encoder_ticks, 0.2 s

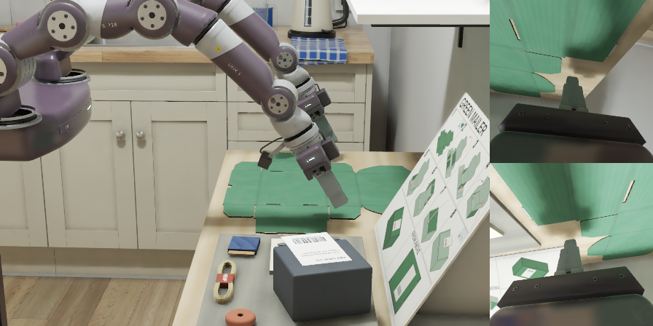R joints 1 60 11 62 2 17 -3, 697 -203 850, 51 0 -86, 0 100 0, 0. L joints 2 58 12 62 3 18 -5, 693 206 854, 50 0 -87, 0 100 0, 0. Torso joints 680. Base. Camera 624 -1667 1380, -7 95 -30, 100 7 -1
2064,2728,2172,2753,2067,2239,2015,0,2069,2713,2184,2755,2081,2248,1997,0,680,0,0,2048

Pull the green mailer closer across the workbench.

2064,2718,2173,2756,2066,2245,2017,0,2069,2706,2181,2759,2080,2253,1998,0,661,0,0,2048
